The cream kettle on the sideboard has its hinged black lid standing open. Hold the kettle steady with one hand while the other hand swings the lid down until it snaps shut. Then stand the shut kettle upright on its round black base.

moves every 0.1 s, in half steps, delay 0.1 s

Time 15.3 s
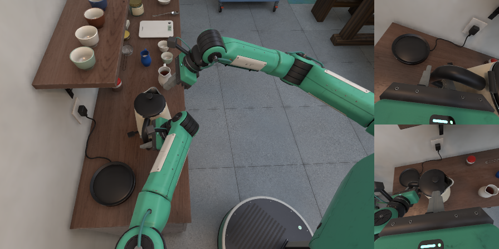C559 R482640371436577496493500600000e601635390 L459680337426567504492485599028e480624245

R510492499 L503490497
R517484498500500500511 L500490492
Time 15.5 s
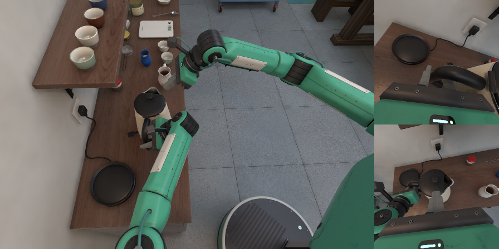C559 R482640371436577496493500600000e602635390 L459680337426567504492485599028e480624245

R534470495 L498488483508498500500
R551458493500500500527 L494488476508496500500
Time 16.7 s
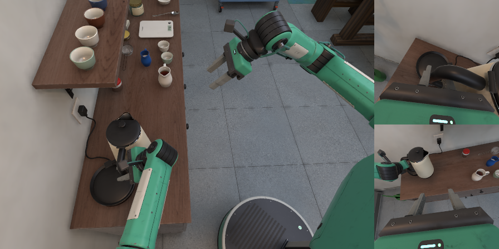C559 R519623367435576496494500600061e624633403 L440680301427567492478488597028e476622214

R507498499 L463494423510490502500e504492444
L468490428510492502500e507500446
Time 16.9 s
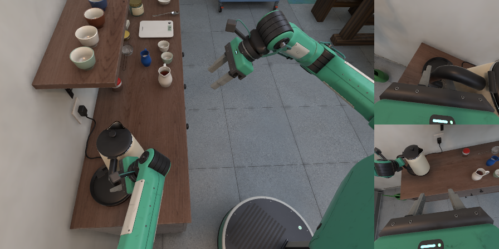C559 R519623367436577496494500600061e624634403 L436681292427567488474489596028e476621208

L473490437511492500500e507506455
L479492446510494502500
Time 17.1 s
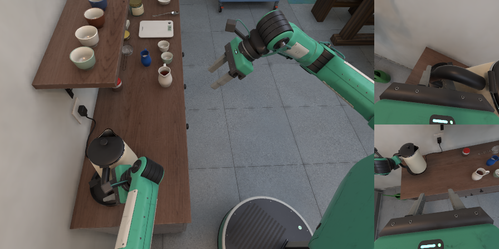C559 R519623367436576496494500600061e624633403 L432681286428568486471488595028e477621202

L483492456510496502500
L485490467510496505500
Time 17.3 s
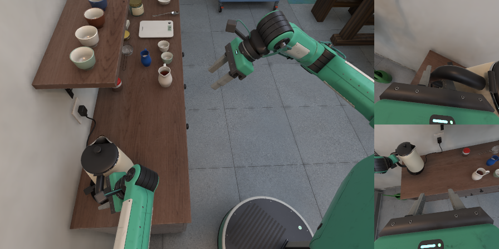C559 R520623366436576496494500600061e625633403 L430681280428568485470489595028e477621198

L491490476511496503500
L496492484
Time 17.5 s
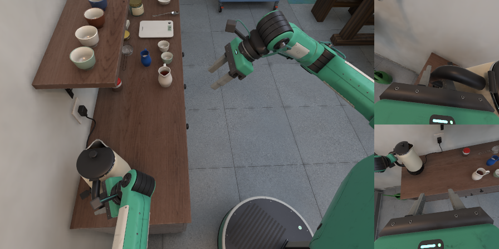C559 R519623366436577496494500600061e625633403 L428681277428567484468488594028e478621196

L500490492
hold
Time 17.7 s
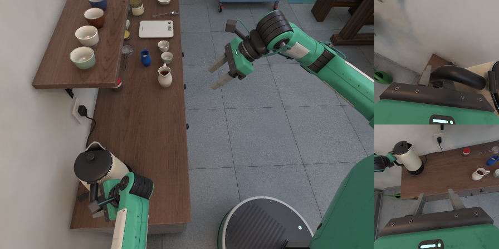C559 R519623366436577496494500600061e625633403 L427681276428567484468488594028e478621195

L507488502510500505500
hold
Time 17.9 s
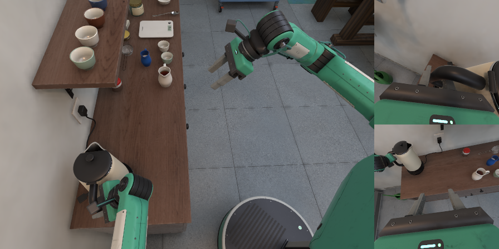C559 R519623366436577496494500600061e625633403 L427681276428567484468488594028e478621195

L506490503
hold
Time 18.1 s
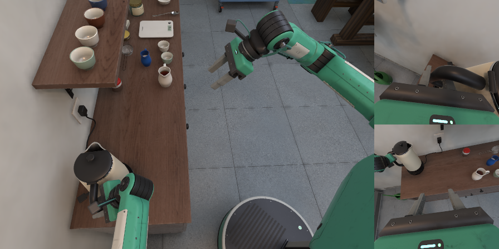C559 R519623367436576496494500600061e625633403 L427681276427567484468488594028e478621195

hold
hold
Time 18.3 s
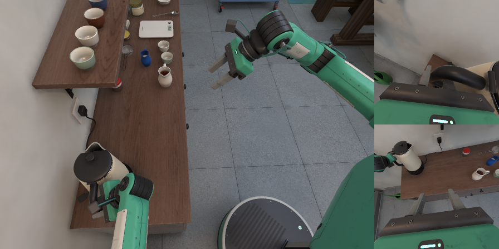C559 R519623367436577496494500600061e625633403 L427681276427567484468488594028e478622195

R506496500500500500500
hold
